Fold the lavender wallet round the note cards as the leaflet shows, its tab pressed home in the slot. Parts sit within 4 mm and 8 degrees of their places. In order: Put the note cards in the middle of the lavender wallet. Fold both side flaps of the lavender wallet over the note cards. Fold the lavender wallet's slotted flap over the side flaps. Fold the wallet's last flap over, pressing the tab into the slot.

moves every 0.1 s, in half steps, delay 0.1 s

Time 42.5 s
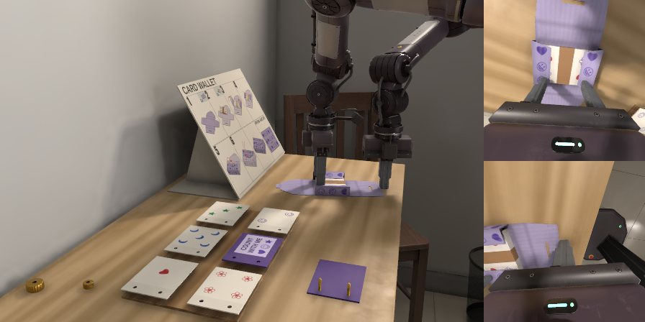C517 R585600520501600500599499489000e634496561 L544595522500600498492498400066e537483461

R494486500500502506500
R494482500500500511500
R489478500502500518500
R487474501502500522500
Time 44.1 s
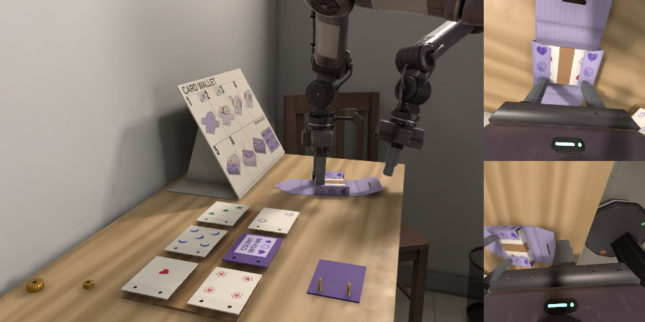C517 R588593524477597492597522489000e656494572 L544595522500600498492498400066e536483461

hold
hold
R501500498 L502504494
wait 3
R496516509496498500500e504504501
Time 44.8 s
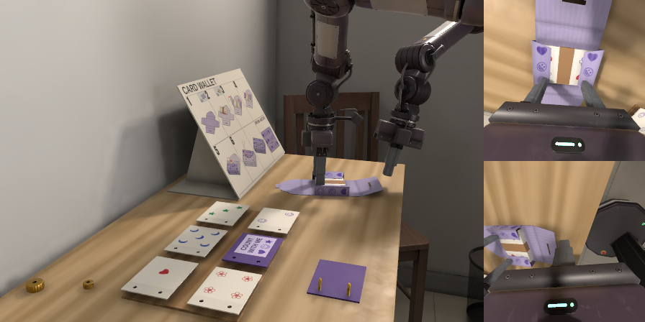C517 R588593524477597492597522489000e656494572 L544595522500600498492498400066e537483461

R493532519493498502500e504510500
R492530514495500496500e491514496
R492520505497500490500
R487510499497500492500
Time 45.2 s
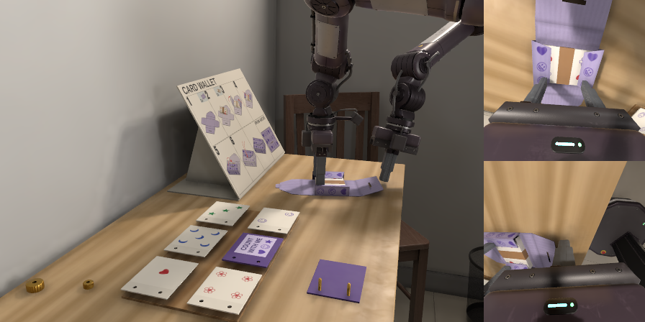C517 R586599527479597488597520489000e655497571 L544595522500600498492498400066e537483461

R485498501496500499500
R483480500495498509500
R480458501494498517500
R467446502491498522500
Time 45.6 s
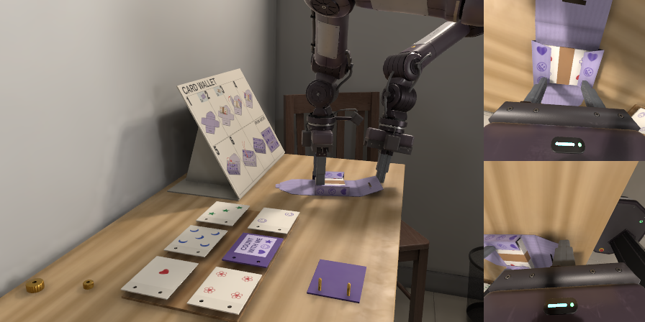C517 R584598527480597485598519489000e655496571 L544595522500600498492498400066e537483461

R458446503491496524500
R451454505488494525500
R448464506486494525500
R447478505487494523500
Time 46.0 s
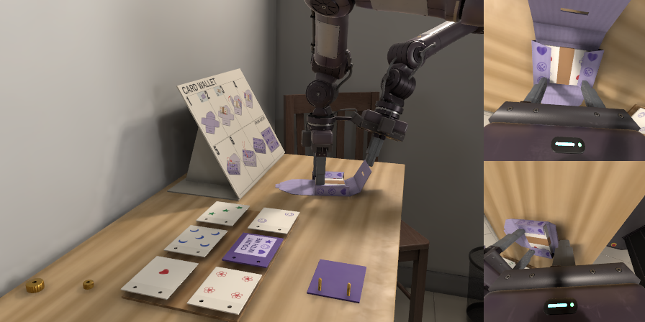C517 R575587528464590477593535490000e662495573 L544595522500600498492498400066e537483461

R447490505485494522500e496514499
R448504506487492518500
R451512505487492517500
R461518502488492515500
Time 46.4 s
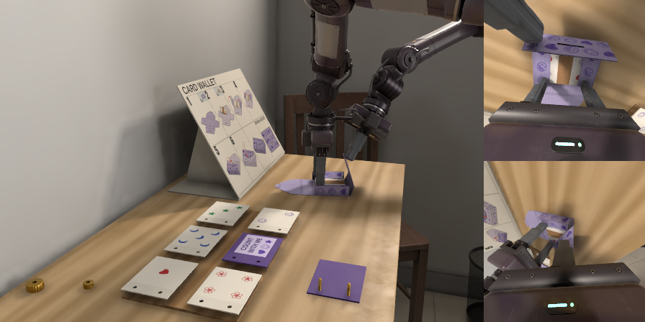C517 R561585530451579464586549490000e662499573 L544595522500600498492498400066e537483461

R471522502489492511500
R480520501491494507500
R489514500493496506500
R494510500495498507500
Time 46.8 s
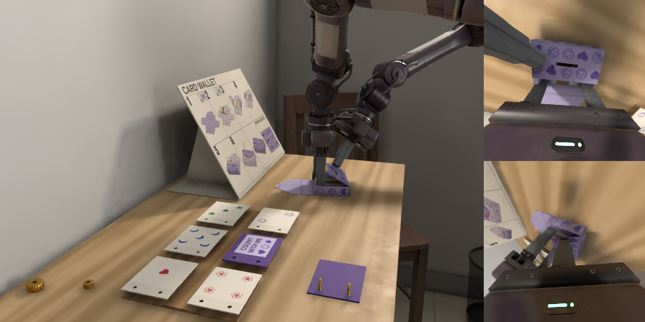C517 R556589531448573455583554491000e660503572 L544595522500600498492498400066e537483461

R498510499498498506500
R503508499
R503506499500500500500 L502502494
R503504499 L502492494
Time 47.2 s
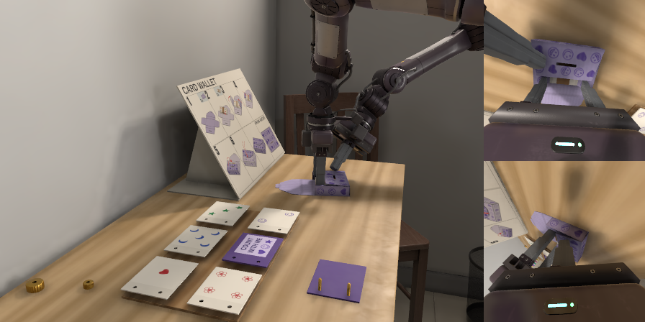C517 R555591531446569453581557491000e660506571 L544595522500600498492498400066e537483461

L502482494
L501470496
L501466498
L501478498
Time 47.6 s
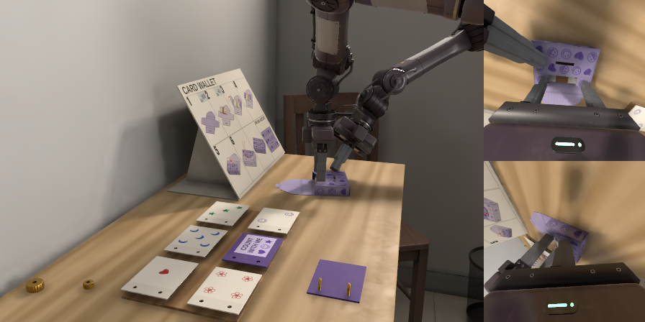C517 R555591531446569452581557491000e660506571 L544591521500600498492498400066e536481460

L501492498
hold
hold
hold
